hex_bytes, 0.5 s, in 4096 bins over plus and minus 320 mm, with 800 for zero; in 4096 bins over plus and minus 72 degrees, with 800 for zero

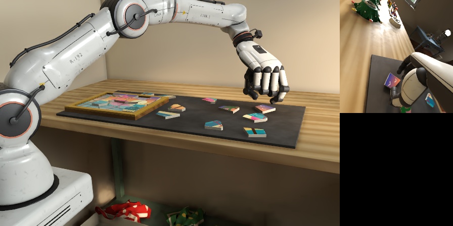R 292 272 985, -2 100 -1, 55 1 -84, 31, tips 22 30 158, 23 103 160, 9 62 105, -14 57 94, -31 55 85. Camera 309, -1 29 96, 100 3 0

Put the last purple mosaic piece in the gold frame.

81581680A8018017EEC53800800800800800800800800800800800800800800800
